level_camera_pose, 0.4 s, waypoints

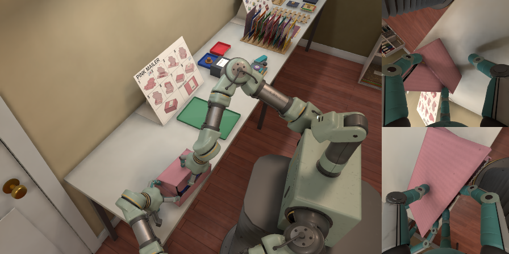R 0 997 630, -22 96 18, 75 29 -60, 66, tips 0 -44 147, 34 21 147, -33 21 146. L -110 1045 543, 38 78 50, -49 63 -60, 101, tips 0 58 146, 51 -29 146, -51 -30 146. Base. Camera 1105, 0 75 66, 100 0 0
R500749408478596518575529440066t500500500i500500500m500500500 L473761386538578550451563440101t500500500i500500500m500500500 B500500500

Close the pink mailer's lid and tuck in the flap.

R501754407467591526571542443062t500502500i500499500m500498500 L473763386538579549452562438086i494503501m503511501
